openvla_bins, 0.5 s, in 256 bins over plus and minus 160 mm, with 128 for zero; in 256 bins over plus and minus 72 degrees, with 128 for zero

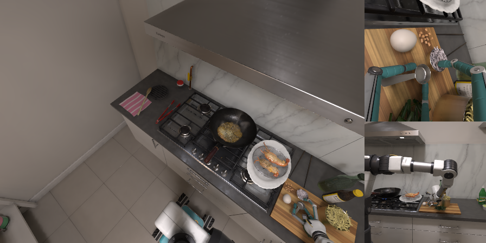R 700 491 915, 31 -20 93, 93 -16 -34, 52, tips 0 -29 200, 33 19 199, -26 15 199. Base. Camera 1074, -1 -54 -84

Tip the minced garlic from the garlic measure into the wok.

128 128 128 128 128 128 94 128 120 128 132 131 128 123 131 128 128 128 128
